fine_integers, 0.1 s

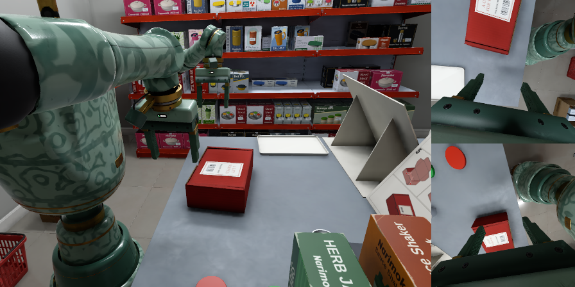R 344 -175 1049, 3 17 -99, -97 23 1, 80. L 431 194 1051, -4 -18 -98, -97 23 -1, 80. Base. Camera 428 -683 1301, 1 91 -41, 100 -2 -3
34364,-17546,104880,-18623,23605,1713,8043,43144,19423,105065,18512,-23523,1859,8013,0,0,0

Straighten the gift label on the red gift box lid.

done
